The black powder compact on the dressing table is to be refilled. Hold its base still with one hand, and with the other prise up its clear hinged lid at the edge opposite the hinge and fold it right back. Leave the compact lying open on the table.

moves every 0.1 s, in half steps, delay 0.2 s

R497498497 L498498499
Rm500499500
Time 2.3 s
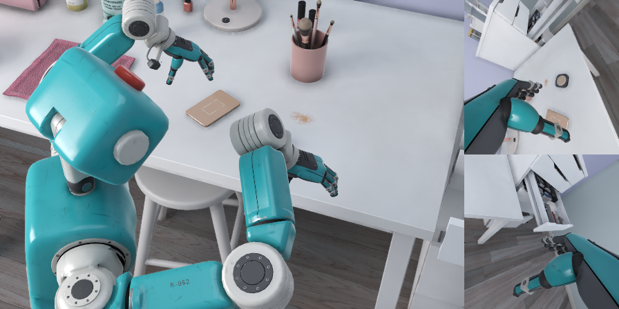C546 R528703431500600500598500520063t510492581i514569582m503570583r492570580l481569568e508686377 L480712508500600500402500480063t510508581i514431582m503430583r492430580l481431568e422710500

Ri499500500m500487499r500493501l500499501
R500500498t500500499i497500499m500471490r500472496l501484505
Rt500499498i497500498m501464475r501461481l504464497
Ri497500498m502473472r502466465l505459479
Rt500499499m501488479r501484468l503474470
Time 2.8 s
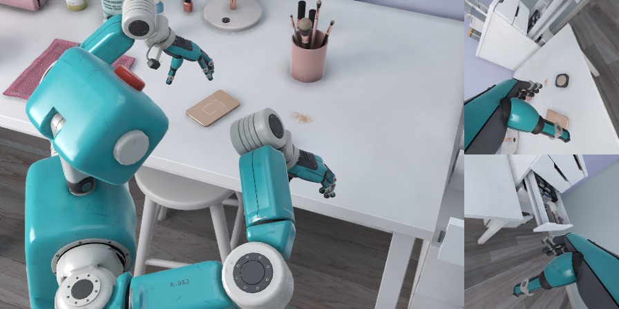C546 R528703431500600500598500520052t510493581i511569582m503541573r492543576l483551572e508686377 L480711508500600500402500480063t510508581i514431582m503430583r492430580l481431568e422710500

Rr501496482l501492476
Rm500499495l500501488
Rm500500497l500501496
Rr500500499l500500498 Lm500501500
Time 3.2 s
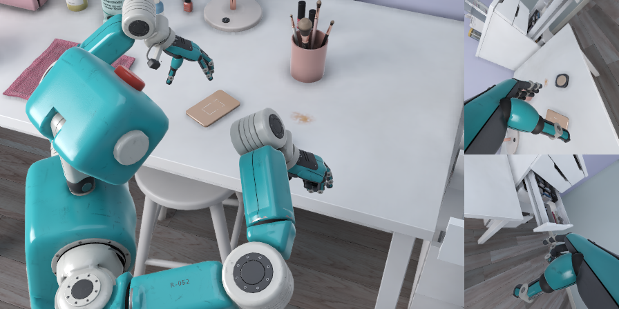C546 R528703431500600500598500520047t510492580i510569580m504529551r493526545l486525542e508686377 L480711508500600500402500480063t510508581i514431582m503430583r492430580l481431568e422710500

Rm500500499 Li499500500m500513499r500507501l500501501
Lt500500499i497500499m500529490r500528496l501516505
Li496500498m501536475r501542478l504536497
Lt500500498i497500498m501527471r502534465l505541479
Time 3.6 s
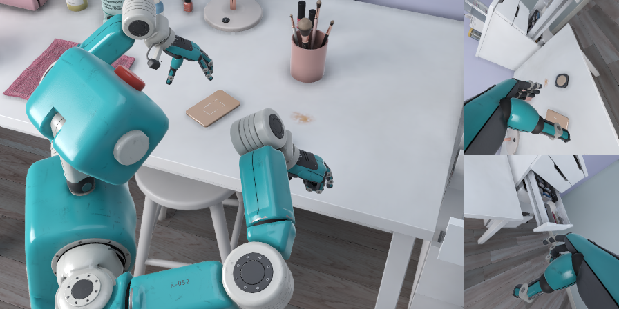C546 R528703431500600500598500520047t510492580i510569580m504529549r493526544l486525540e508686377 L480711508500600500402500480060t510507581i513431582m502445581r492440581l482435570e422710500

Lm501512479r501515471l503526470
Lr500503486l501508475
Lm500501495r500500497l500500490
Lr500500498
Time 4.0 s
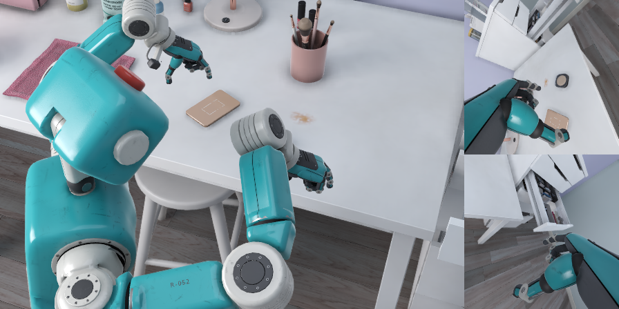C546 R528703431500600500598500520047t510492580i510569580m504529549r493526544l486525540e508686377 L480711508500600500402500480046t510507580i510431581m504471552r493474547l486475544e422710500

R495500505506502501500 L506498499502504500500l501500499
R492504520513502501500 L515498501504510499500
R493508539523504501500 L526498506506518499500r500500499
R491512551531508501500e500504525 L537498510507526496500r500500499l500500499
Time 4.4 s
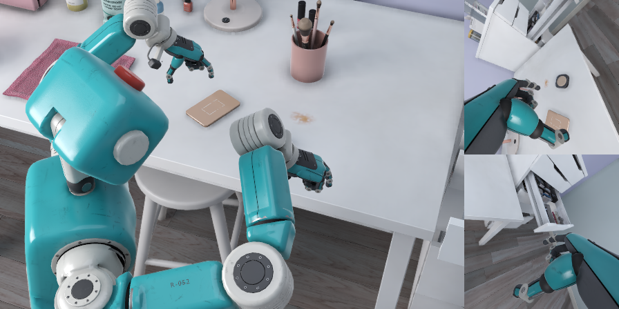C546 R528704435499600506598500518047t510492580i510569580m504529549r493526544l486525540e508686378 L482711508500600502401500485046t510507579i510431580m504471549r493474545l486475541e423709500

R491514558533508503500e499508523 L543496510509530496500r500500499
R489514558535508502500 L543496509510530498500r500500499
R491514558535508502500 L543496509510530498500
R493514557535508500500 L541496509509530496500
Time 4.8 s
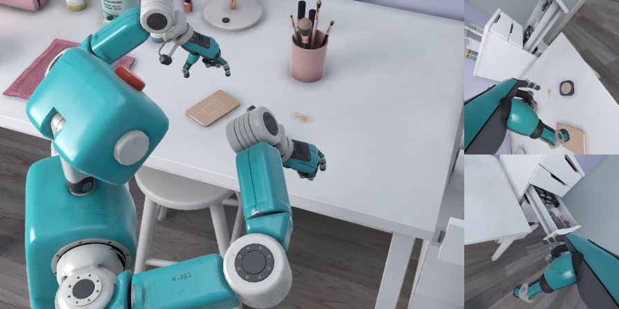C546 R526707447499596527599498513047t510492580i510569580m504529549r493526544l486525540e508689383 L490711511502600507400502504046t510507579i510431580m504471549r493474544l486475540e428704502

R492514555535508500500 L541496509509530496500l500499500
R492514553535508502500 L539498509510530498500
R492516553535508502500 L539498509512530497500
R493516551535510502500 L539496509509530496500
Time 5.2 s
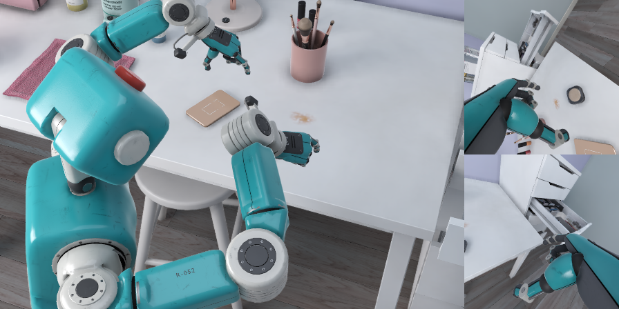C546 R525710460500586551600496506047t510492580i510569580m504529549r493526544l486525540e508694389 L500711514506599513404503527046t510507579i510431580m504471549r493474544l486474540e434697504

R493514549535510502500 L539498509509532496500
R494514546535508502500e490522529 L537498510509532496500
R496516544535508502500e490514527 L535498510510530498500
R495516542535508502500e488514529 L535498508510530498500
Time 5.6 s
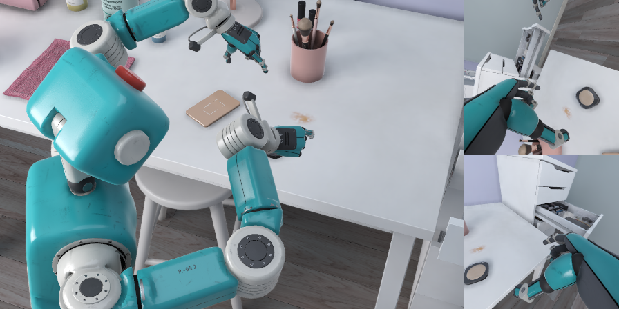C546 R524713472503570571600498498047t510492580i510569580m504529549r493526544l486525540e506700394 L509711517512598517412503548046t510507579i510431580m504471549r493474544l486474540e442690503

R494514536531508501500e488512527 L530498507510528498500
R496510528525506500500e490506519 L524498505508522498500
R497506515516504500500e493502514 L513498501505514497500
L503498497
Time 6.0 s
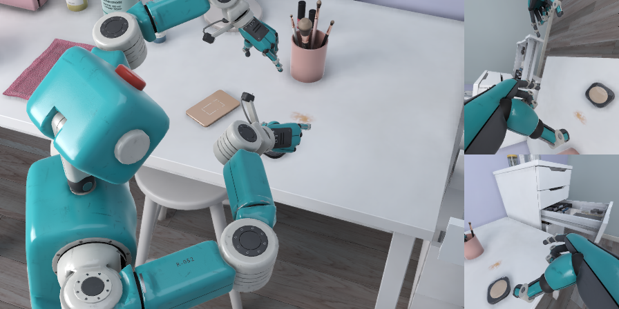C546 R524716480506553585600500493047t510492580i510569580m504529549r493526544l486525540e504702399 L516711519517596520423500564046t510507579i510431580m504471549r493474544l486474540e452686501

hold
hold
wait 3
R497498495 L494498493
L492498492
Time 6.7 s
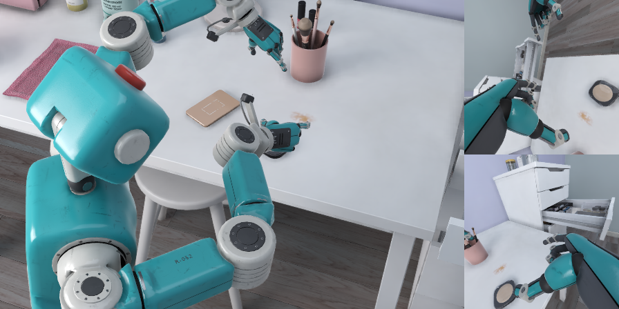C546 R524716481507550586600500492047t510492580i510569580m504529549r493526544l486525540e504702399 L517711520519596521425500566046t510507579i510431580m504471549r493474544l486474540e453685501

R497498495
hold
R497498497
hold
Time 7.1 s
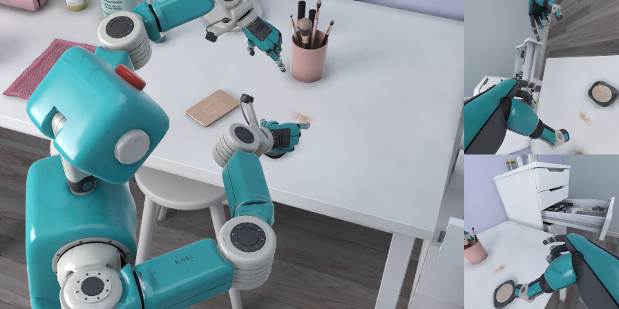C546 R523716481507550586600500492047t510492580i510569580m504529549r493526544l486525540e504702399 L516711519519596521425500566046t510507579i510431580m504471549r493474544l486474540e452686501

R497502497 L497502495
R497512497e501516504 L497512497500500502500e510512498
R500526498e503530503 L497526497e512526497
R500540498e505542503 L499538496e508540500
R499548496e505548503 L499548496e505544503
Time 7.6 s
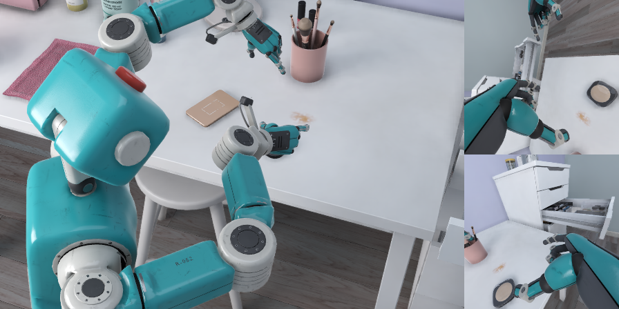C546 R523719481507550586600500492047t510492580i510569580m504529549r493526544l486525540e504705399 L516714519518596521425499566046t510507579i510431580m504471549r493474544l486474540e452688501

R497550497e505548503 L497552495e503542503
R497546497e505548503 L495546495e504542501
R497544497e505548503 L497542497e506544501
R499538496e505544503 L497538497e508542500
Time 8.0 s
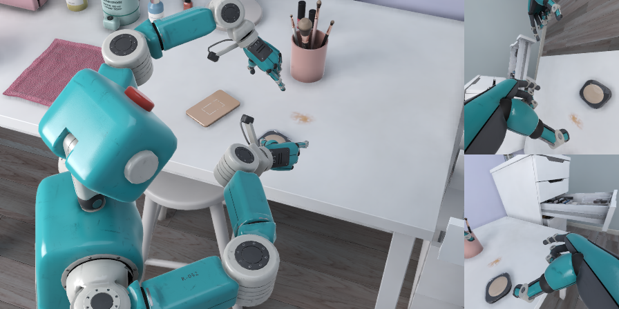C546 R524730481507550586600500492047t510492580i510569580m504529549r493526544l486525540e505715399 L516725519518596521425499566046t510507579i510431580m504471549r493474544l486474540e452698502

R498540499e505544505 L497540497e506544501
R498542499e505546505 L495542495e507546503
R498544499e507548503 L497542495e505546503
R497542497e507548503 L497542497e507544503
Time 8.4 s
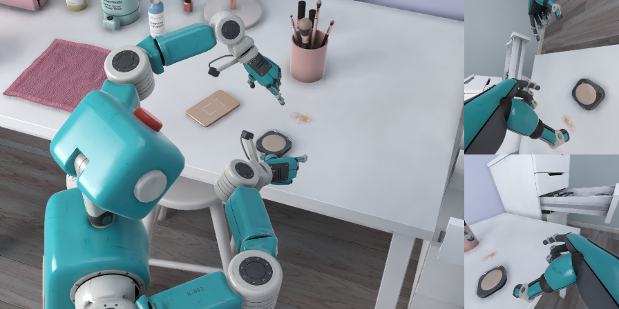C546 R524739481507550586600500492047t510492580i510569580m504529549r493526544l486525540e507725400 L517734519518596521425500566046t510507579i510431580m504471549r493474544l486474540e452707502

R497540497e507546503 L497540497e507544503
R497540497e507546503 L495540497e504544501
R497538497e507546503 L495540495e504544501
R497532497e507542504 L495532495e506542501
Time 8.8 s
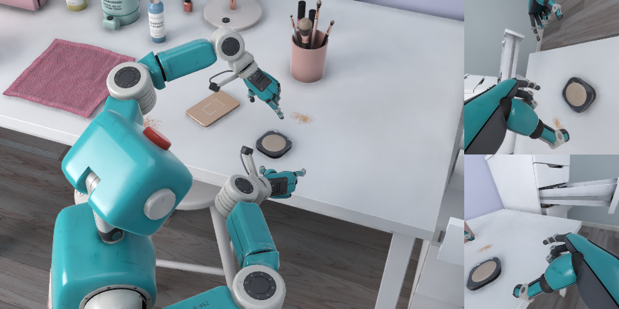C546 R524749481507550586600500492047t510492580i510569580m504529549r493526544l486525540e509735400 L517743519518596521425499566046t510507579i510431580m504471549r493474544l486474540e451717503

R497520497e505530503 L497518495e506530501
Re503512503 L497506497e506512499
L495500497e503498497
R498498499
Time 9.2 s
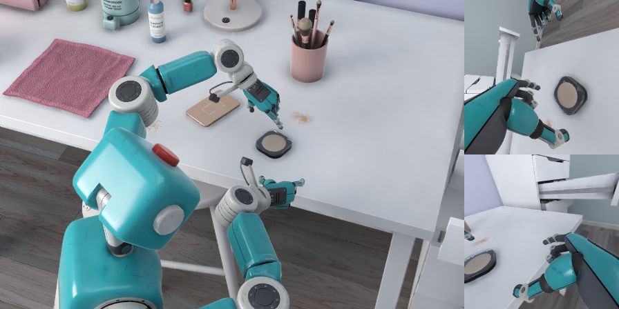C546 R523753481507550586600500492047t510492580i510569580m504529549r493526544l486525540e510740400 L516748519518596521425500566046t510507579i510431580m504471549r493474544l486474540e451724503

hold
hold
R511500502 L506520488493500506500
R524500505e499486504 L512540481486500509500
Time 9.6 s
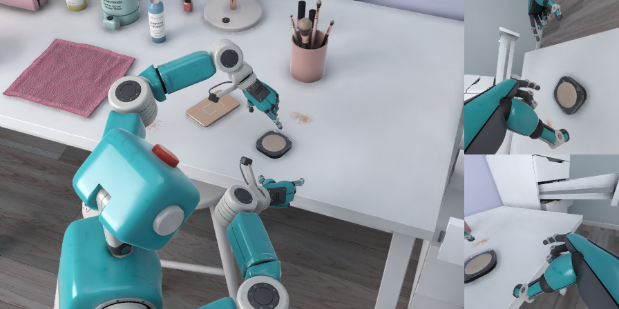C546 R523753481507550586600500492047t510492580i510569580m504529549r493526544l486525540e510740400 L516748519518596521425500566046t510507579i510431580m504471549r493474544l486474540e451723503

R528500506e497484507 L515548478484500512500
R528500504 L514544480484502512500
R517500502 L507528486492502508500
hold
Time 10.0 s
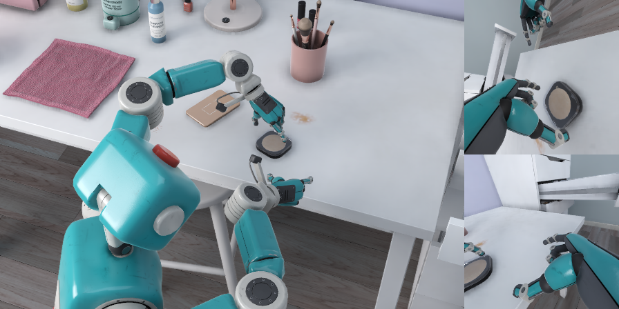C546 R529753483507550586600500492047t510492580i510569580m504529549r493526544l486525540e510738401 L519757515510599510425501567046t510507579i510431580m504471549r493474544l486474540e457724503

L497500495
hold
L497498497
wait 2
L492502492495500503500
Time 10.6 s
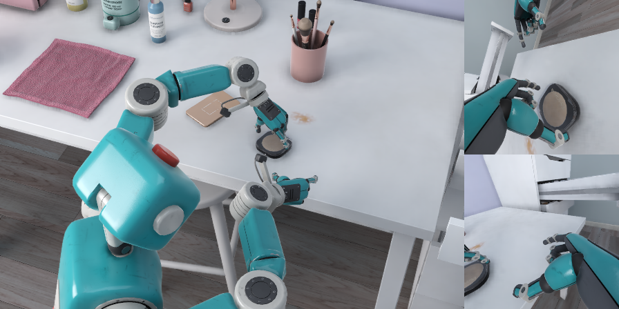C546 R530753483507550586600500492047t510492580i510569580m504529549r493526544l486525540e509738401 L520759515509599509426500567046t510507579i510431580m504471549r493474544l486474540e458724502

L489506488492500508500
L489510488494500508500
L489512488495500505500
L491512490
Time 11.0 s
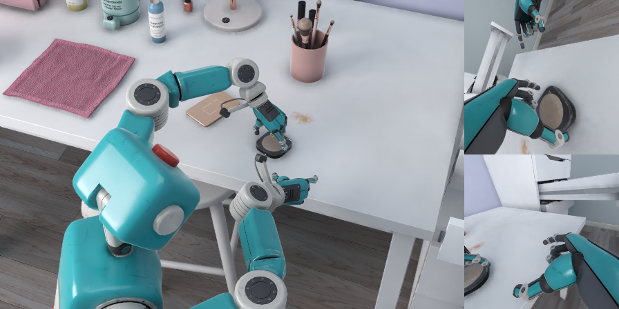C546 R530753483507550586600500492047t510492580i510569580m504529549r493526544l486525540e509738401 L519761513504600505426500567046t510507579i510431580m504471549r493474544l486474540e458724503

L494508493
hold
hold
hold
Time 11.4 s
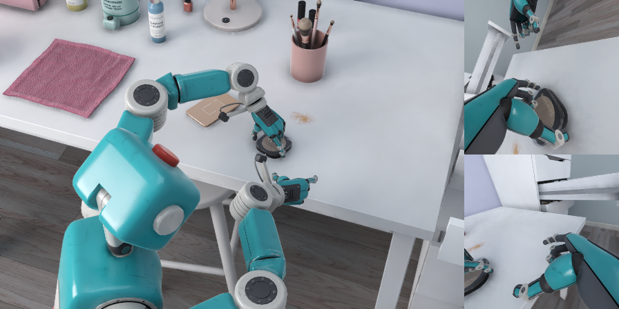C546 R530753483507550586600500492047t510492580i510569580m504529549r493526544l486525540e509738401 L518762513504600504426500567046t510507579i510431580m504471549r493474544l486474540e457725503

hold
Lt500498499i500503498
Lt500495498i500504498
R497498497 Lt500493501i500506501m500500499r500500499l500500499
Lt500489503i500511503m501500498r500500498l500500498
Lt500487503i501515503l501500498
Lm500500498r500500498
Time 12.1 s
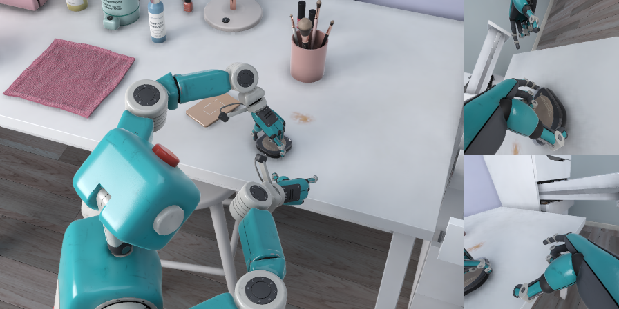C546 R530753483507550586600500492047t510492580i510569580m504529549r493526544l486525540e509738401 L518762513504600504426500567043t510505579i510432579m504471549r493474544l486474539e457725503

Lm500500498r500500498l501500498
Lm500500498
Lm500500498r500500498
L497500495500498500500m500500498l500500498
L499500488497494503500
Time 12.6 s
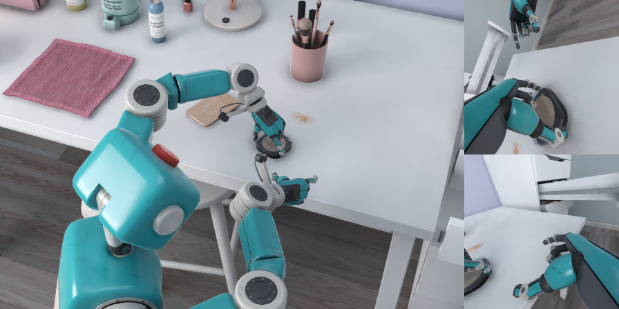C546 R530753483507550586600500492047t510492580i510569580m504529549r493526544l486525540e509738401 L518762513504600504426500567042t510505580i510434580m504471545r493474540l486474536e457725503

L504500481493488506500t501486501m500500498r500500498
L508500473490484509500
L512498471488482509500
L513498466486478509500
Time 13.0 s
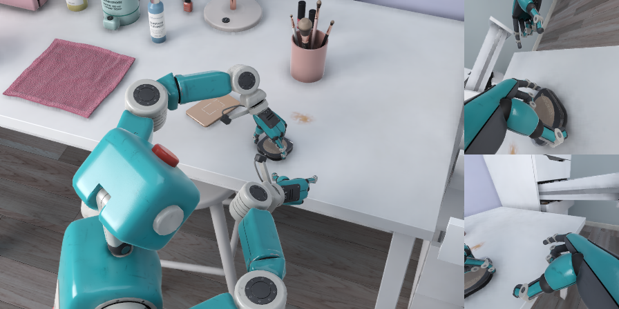C546 R530753483507550586600500492047t510492580i510569580m504529549r493526544l486525540e509738401 L519762509500600499421500561042t510505580i510434580m504471543r493474539l486474535e458725503

L512500464484476510500
L514500462482474510500
L514500462480472511500
R498500499 L516498461479472509500
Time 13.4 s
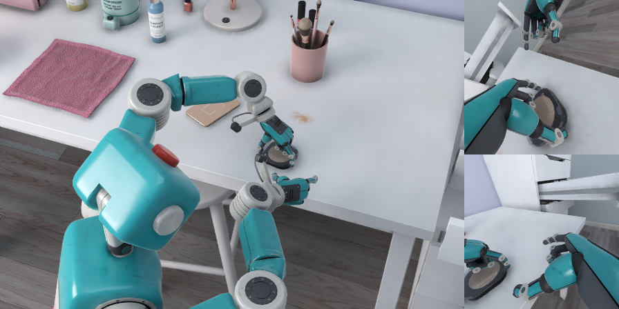C546 R530753483507550586600500492047t510492580i510569580m504529549r493526544l486525540e509738401 L523762502493599487411500546042t510505580i510434580m504471543r493474538l486474535e459723502

L516498461479474507500
L514500462479474507500
L512500464481474504500t502487501i500513501m500499499r500499499l500499499
L511498467482476504500
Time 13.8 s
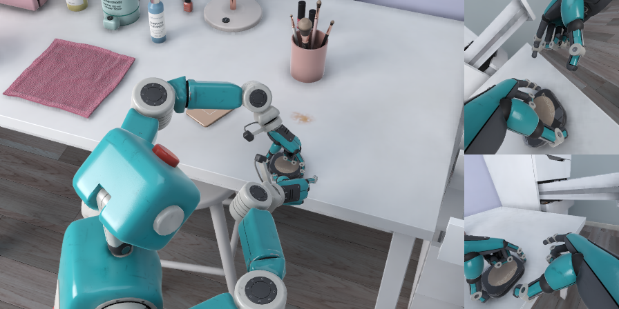C546 R530754483507550586600500492047t510492580i510569580m504529549r493526544l486525540e509738401 L526762494492595470404500528042t510505580i510434580m504471543r493474538l486474535e461722501

R497498497 L509498469482480504500
L508500473486484501500
R497502497 L506500480488486501500
R498520499 L501498487
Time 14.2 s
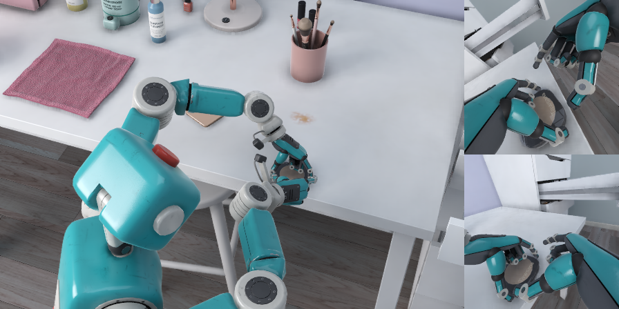C546 R530753483507550586600500492047t510492580i510569580m504529549r493526544l486525540e509738401 L530762488495590457401500511043t511505580i510434580m504470542r494473537l486473534e461722501

R499538502 L498498492498496500500
R498528500 L497498497t499487501r500499500
R498510499
hold
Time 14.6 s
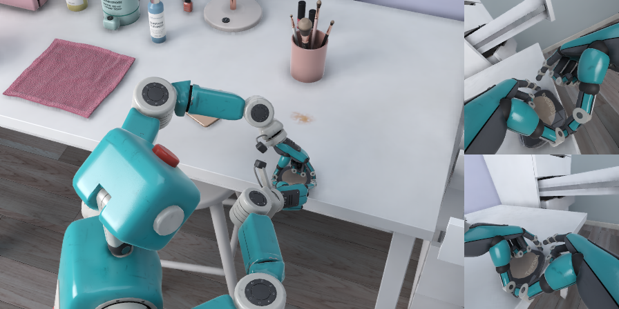C546 R530759484507550586600500492047t510492580i510569580m504529549r493526544l486525540e509741402 L530762487497589455400500508043t511505580i510434580m504470542r494473537l486473534e461722501

hold
hold
R497498497
hold
L498498499
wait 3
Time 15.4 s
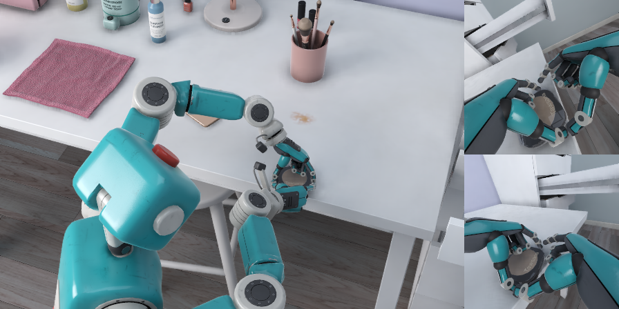C546 R530759484507550586600500492047t510492580i510569580m504529549r493526544l486525540e509741402 L530762487497589455400500508043t510505580i510434580m504470542r494472537l486473534e461722501

R499506496
R501512498
R501512498
R499510496
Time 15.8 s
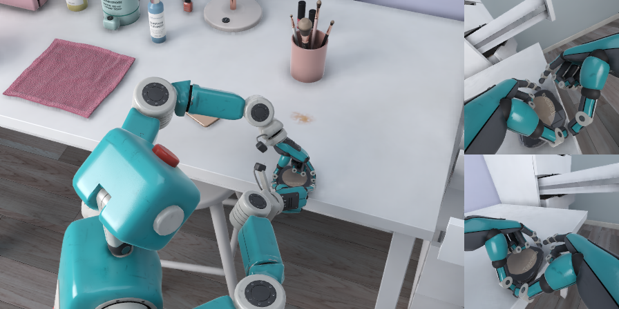C546 R530761484507550586600500492047t510492580i510569580m504529549r493526544l486525540e509742402 L530762487496589455400500508043t510505580i510434580m504470542r494472537l486473534e461722501

R497510497
R497508497
hold
hold
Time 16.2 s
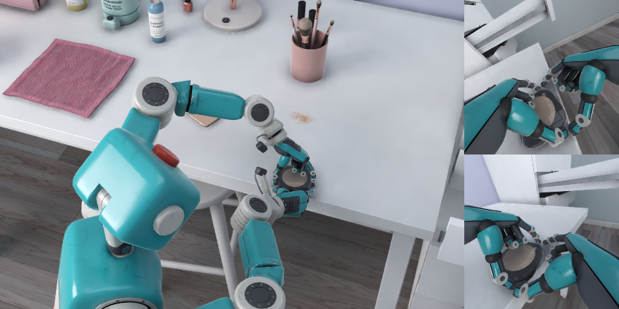C546 R530763483507550586600500492047t510492580i510569580m504529549r493526544l486525540e509743402 L530762487496589455400500508043t510505580i510434580m504470542r494472537l486473534e461722501

R498498499
hold
Rt500502499i500497498 Lt500483500i501517500
Rt500506497i500496498 Lt501472498i502528497
Rt500510502i500491502m500500499r500500499l501501499 Lt501467496i502533495
Rt501522502i501479502m500500498r500500498l501500498 Lt501467496i502533495
Rt502533500i503467498l501500498 Li503533495
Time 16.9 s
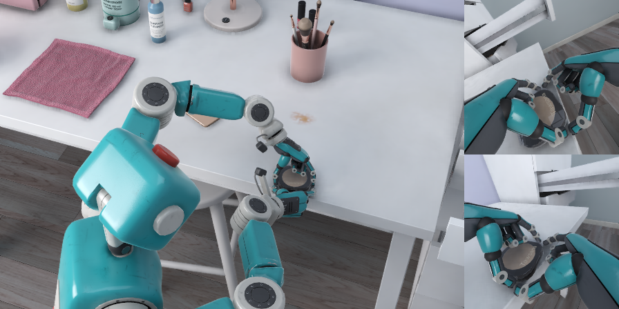C546 R530763484507550586600500492044t510494578i510567578m504529549r493526544l486525540e508744402 L530762487496589455400500508042t511504580i510434580m504470542r494472537l486473534e461722501

Rt502534498i503466496m500500498r500500498 Lr500499499
Rt502533496i502467495m500500498r500500498l500500498
Rm500500498
Rt502533496m500500498r500500498
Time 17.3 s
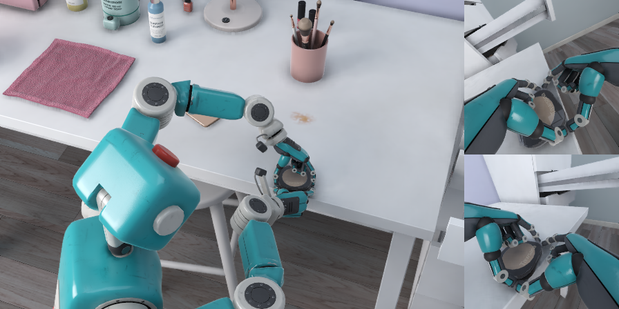C546 R530763484507550586600500492041t510496580i511566580m504529546r494526541l486526537e509743402 L530762487496589455400500508041t510503580i510434580m504470542r494471537l486473534e461722501

Rm500500498l500500498
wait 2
R498502499m500500498r500501499l500501499 L497496497494500499500
R498504499 L498492499487500499500
R498506499 L498488500485500499500i503535494
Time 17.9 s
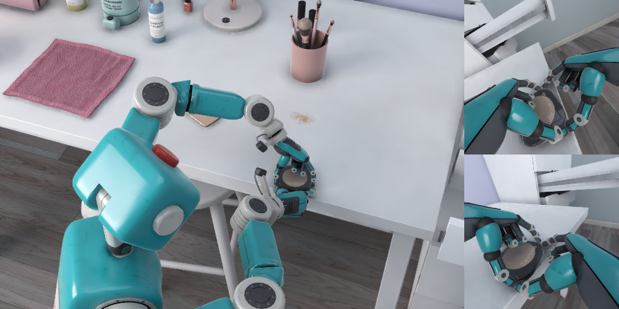C546 R530763484507550586600500492041t510496581i509566580m504529544r494526539l486526535e509744402 L530762487496589454400500508041t510503580i510434580m504470542r494471537l486473534e461722501

R499506496 L498486500488500501500e506514501
R499506496 L498486500490500500500
L497484503490500500500
Rt496533496m500501499r500501499l500501500 L497480503492500500500
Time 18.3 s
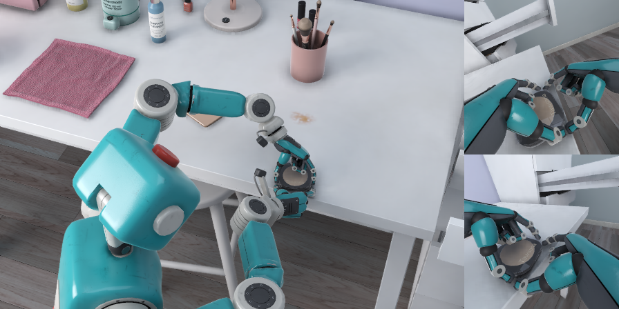C546 R530764484507550586600500492041t514496581i511566580m504529542r494527538l486527534e509744402 L530761487495584446400500509041t508503581i510434580m504470542r494471537l486473534e462725502

L499484502494500499500t504469494i501532494l500499500
R496504499500500500500t490527496 Lt505473491i501510495
Rt494525496i503459495 Lt501516495i497475500m500501505r500502505l500501504
Lt499529500i497470503
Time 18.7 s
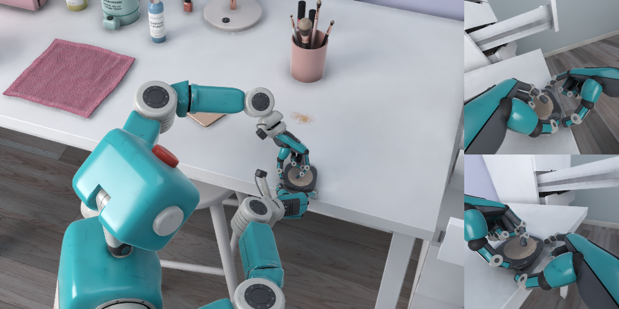C546 R530764483507550586600500492039t513501581i510571578m504530541r494528537l486527534e508744402 L530758488495581441400501508000t510477578i513467575m504470542r494471537l486472533e462725501

Li497473502m500500504
Li499488500m500500504r500500503l500501503
R497498497t495529496i501463495
Lm500500502
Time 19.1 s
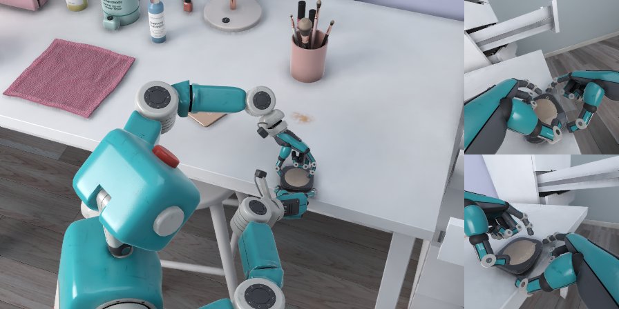C546 R530764483507550586600500492041t513499581i512568579m504530541r494528537l486528534e508744402 L530758488495581441400500509036t510501577i510437578m504471547r494473541l486474537e462725501

hold
hold
hold
R500498498t497520499i499475500 L498494500514500499500t500503502i500495503
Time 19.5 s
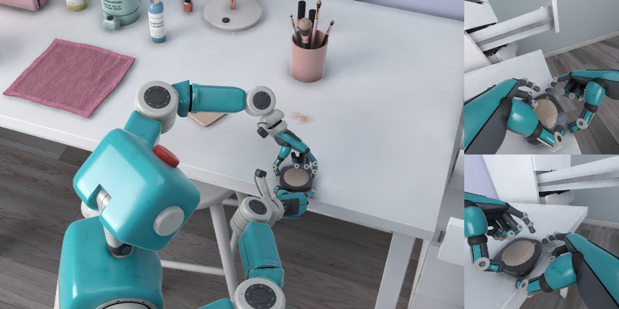C546 R530764483507550586600500492041t512498581i514568579m504530541r494528537l486528534e509744402 L530758488495581441400500509040t510503576i510436577m504471549r494473543l486475539e462725501

R500496498t499504500i499494501 L500492502528500498500t500504503
R498494499t500500499i500501501 L500494502534500496500
L500496500532500497500t500502501
R497496497i501499501 L500496498520500497500
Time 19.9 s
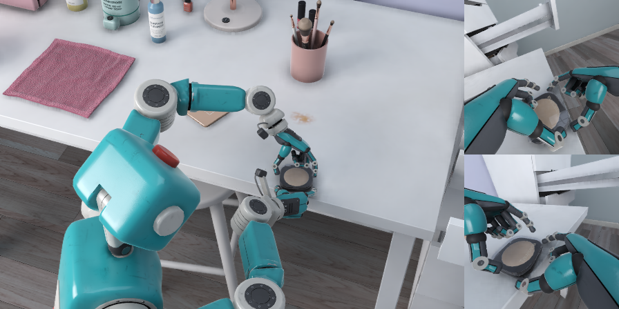C546 R530763483507550586600500492042t512498581i513569579m504530541r494528537l486528534e509744402 L531757489496588452400500509045t510506579i510431580m504471549r494473543l486475539e461722501

Rt500501500
hold
Ri500497500
Rt498496500i496499501m500499506r500499504l500499503
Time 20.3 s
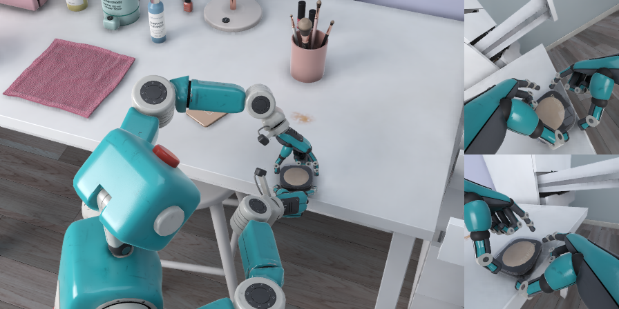C546 R530763483507550586600500492044t512497580i514571580m504530541r494528537l486528534e509744402 L531757490497593463400501509047t510507579i510431580m504471549r494473543l486475539e461720500

Rt498494499
Ri496499501m500500505
Rt499498500m500500503r500500503l500499503
Ri500500499
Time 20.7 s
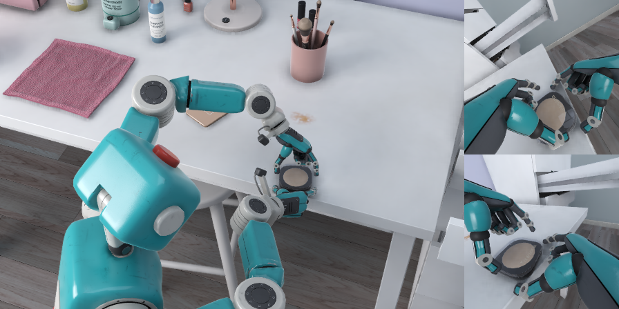C546 R530763483507550586600500492048t510492579i510570581m504529547r494527541l486527537e509744402 L531757490497593463400501509047t510507579i510431580m504471549r494473543l486475539e461720500

Rt500501500
Rm500500501
hold
hold
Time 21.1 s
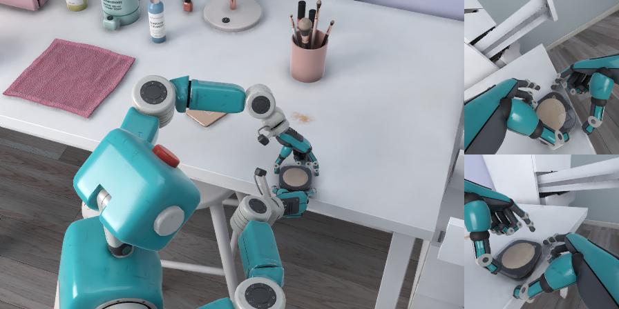C546 R530763483507550586600500492047t510492579i510570580m504529549r494527543l485526539e509744402 L531757490497593463400501509047t510507579i510431580m504471549r494473543l486475539e461720500

R499496496500502500500 L494510493498500500500
R499496496500504500500 L493520489496502501500
R500498498 L495520487496502501500
L496516484496502501500
L495512487
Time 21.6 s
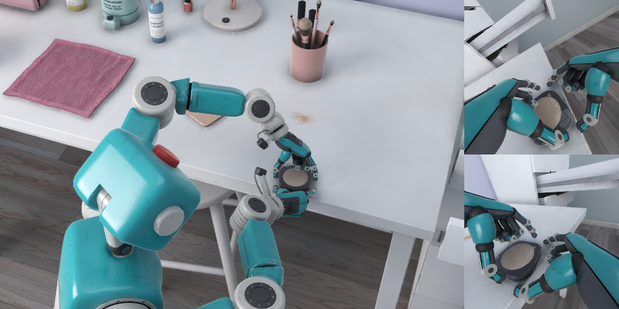C546 R530763483509550586599500490047t510492579i510570580m504529549r494527543l485526539e508744402 L531761488496592461400500510047t510507579i510431580m504471549r494473543l486475539e461722501

R497498497 L496508491
hold
L497500497
hold
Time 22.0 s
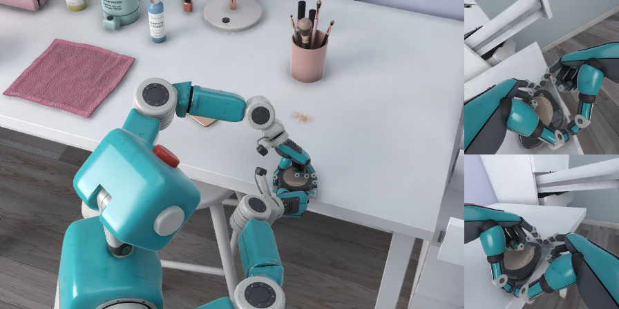C546 R530763483509550586599500490047t510492579i510570580m504529549r494527543l485526539e508744402 L530763487496591460401500510047t510507579i510431580m504471549r494473543l486475539e461722501

hold
Rt500502499i500496498 Lt500498499i500503498
Rt500505498i500495499 L498498499t500495498i500504498
Rt500510502i500490502m500500499l501500500 Lt500490502i500510502m500500499
Rt501522502i501479501m500500498r500500498l501500498 Lt500478502i501522502m500500498r500500498l501500498
R497498497t501533499i502466497 Lt501467499i502534498
